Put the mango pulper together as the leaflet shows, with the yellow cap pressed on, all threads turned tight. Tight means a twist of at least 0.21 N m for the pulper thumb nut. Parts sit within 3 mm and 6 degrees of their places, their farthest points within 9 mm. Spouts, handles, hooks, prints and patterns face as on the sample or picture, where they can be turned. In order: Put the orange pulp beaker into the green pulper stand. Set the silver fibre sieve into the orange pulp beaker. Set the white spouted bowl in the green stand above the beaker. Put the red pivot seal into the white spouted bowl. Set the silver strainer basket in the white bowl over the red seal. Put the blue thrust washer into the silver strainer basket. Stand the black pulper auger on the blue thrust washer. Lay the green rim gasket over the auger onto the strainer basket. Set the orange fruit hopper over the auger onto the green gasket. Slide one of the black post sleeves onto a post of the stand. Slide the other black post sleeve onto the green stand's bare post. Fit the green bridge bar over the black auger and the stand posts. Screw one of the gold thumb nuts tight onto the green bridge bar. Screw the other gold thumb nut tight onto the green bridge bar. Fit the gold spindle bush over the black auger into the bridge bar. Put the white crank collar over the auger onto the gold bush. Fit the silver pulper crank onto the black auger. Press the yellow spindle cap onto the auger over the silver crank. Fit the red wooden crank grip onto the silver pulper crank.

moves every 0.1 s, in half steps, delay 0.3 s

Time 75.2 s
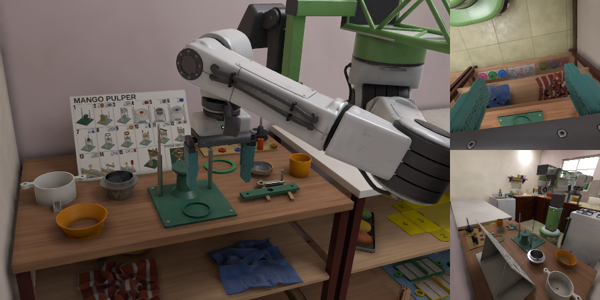C524 R501594421500600500407500464094e566559376

hold
R483496511508492502500e496488502
R458488527519482506500e485480506
R433484554536470508500e466502509
R416484581553464506500e447544510
R412486603567464503500e433588515
R420486618573468497500
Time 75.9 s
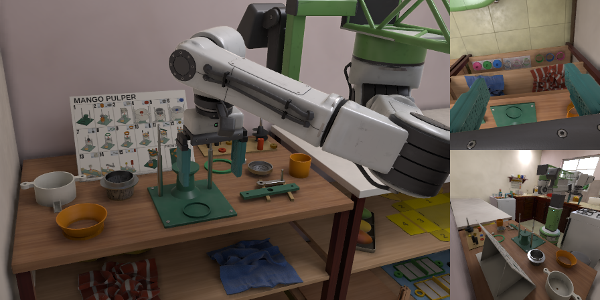C524 R495592425497600509410501456094e564557376

R435486625579472492500
R447484630584476487500e455624535
R458478629591480483500e465636546
R468468626595484479500e473648560
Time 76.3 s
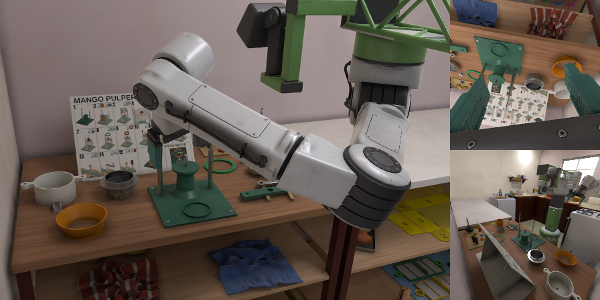C524 R478589447490585552423527442094e552571380

R475454620596486476500e480652577
R479440613597488473500e484648593
R477426605595490474500e484636606
R474414600591494474500e477618619
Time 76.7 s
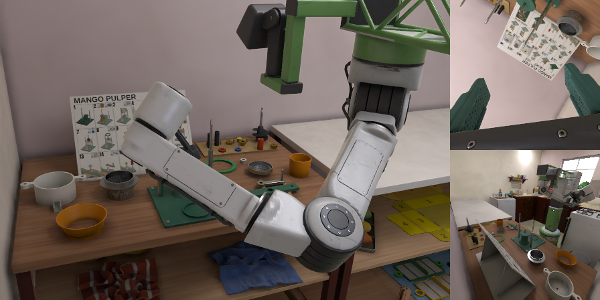C524 R470584473489538592437569464094e543598389

R473408594586494474500e474598625
R472410592582494475500e474584634
R474420591573494475500e476570638
R477432592564494475500e480556637
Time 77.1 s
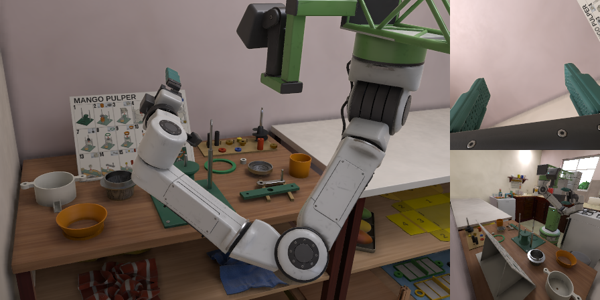C524 R464566497484470594456588520094e537629416

R483446586552494474500
R489466581540492474500
R493476576532492476500
R498488576527494474500
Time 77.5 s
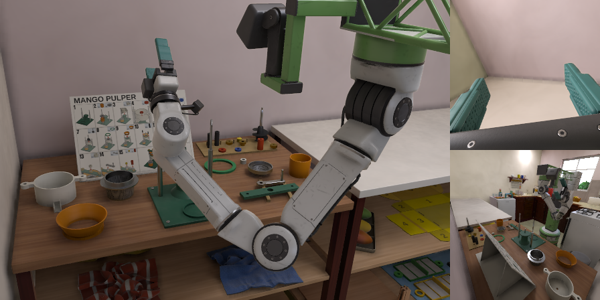C524 R459552514474438574469578554094e533639437

R502498572522496473500
R505508568517498473500
R506512567516500471500
R510518574516504466500
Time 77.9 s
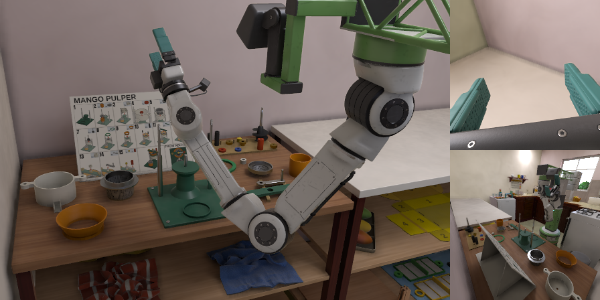C524 R457549530459430559481570569094e534645460

R514522577519506463500
R519522574521510464500e550504594
R523520574525512462500e548500581
R526516570531516461500e545496576
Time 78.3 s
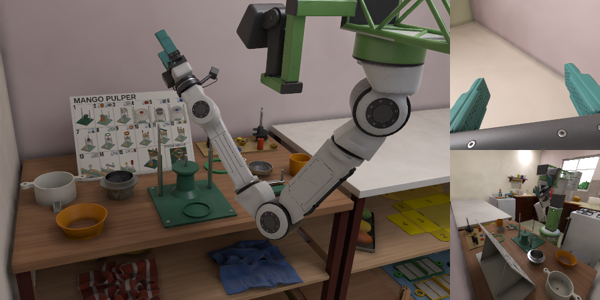C524 R458552545444435552497563577094e540648480

R533510571537520460500e546492573
R537510573544524459500e553488574
R542510575550526458500e560484574
R548518577554528453500
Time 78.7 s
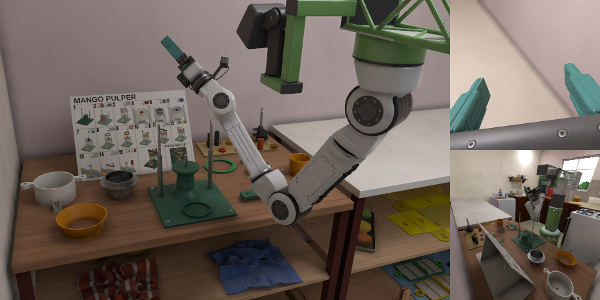C524 R464556562431444545525541588094e553648501

R556522575558528447500
R565532570557524440500
R573542568555520432500
R581552563553518426500
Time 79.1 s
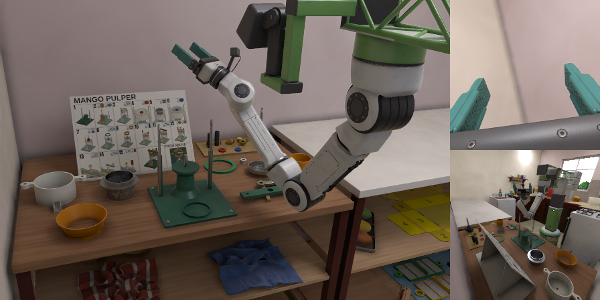C524 R472559575423451540546501589094e562645512

R593556555550514419500
R601558546547510414500
R608552533545506406500
R614548523539500402500
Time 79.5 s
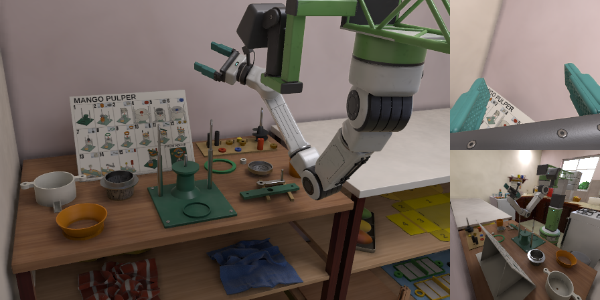C524 R488569589410478538544445571094e576642522

R618550514530494400500
R621558510517488400500
R624564507503484403500
R626564507489482408500e588384546
